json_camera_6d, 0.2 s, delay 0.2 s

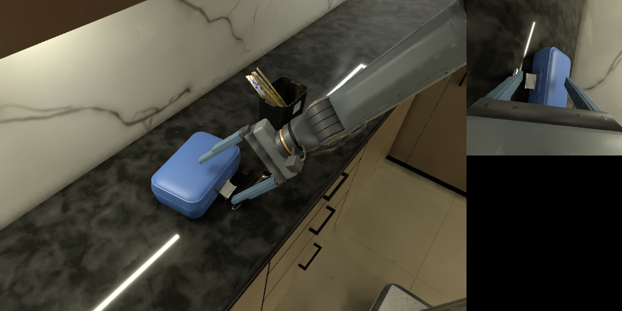R -27 53 793, -78 44 45, -59 -76 -27, 112. Camera 1531, 1 -69 -72
{"arm": {"position": [-0.027, 0.053, 0.793], "rotation": [-0.221, 0.473, -0.853, -0.587, -0.763, -0.272], "gripper": 0.112}}

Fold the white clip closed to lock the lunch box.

{"arm": {"position": [-0.031, 0.057, 0.800], "rotation": [-0.220, 0.473, -0.853, -0.586, -0.763, -0.272], "gripper": 0.112}}
